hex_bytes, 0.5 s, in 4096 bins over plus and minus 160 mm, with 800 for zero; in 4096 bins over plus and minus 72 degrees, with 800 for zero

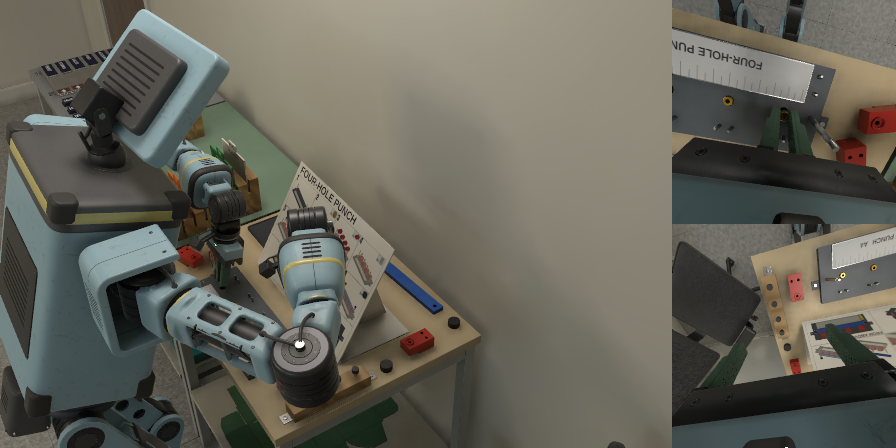R -86 1039 1105, 0 100 0, -52 0 85, 110. L -333 1234 1436, -17 98 -10, -52 0 85, 13. Base. Camera 1280, -2 60 80, 100 4 0

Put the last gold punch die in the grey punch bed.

8008008008008008000007F17F485E80E80E803FFF800800800
